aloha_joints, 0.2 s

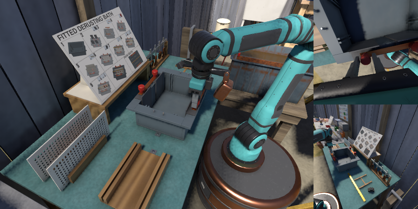R joints -54 -15 106 0 89 -132, 317 352 156, 0 0 -100, 11 -99 0, 37. Base. Camera 147 934 639, 39 -65 -65, -86 -52 0
[-0.942, -0.270, 1.858, 0.000, 1.556, -2.308, 0.33, 0.000, 0.000, 0.000]

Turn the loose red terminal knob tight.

[-0.942, -0.269, 1.859, 0.000, 1.554, -2.313, 0.33, 0.000, 0.000, 0.000]
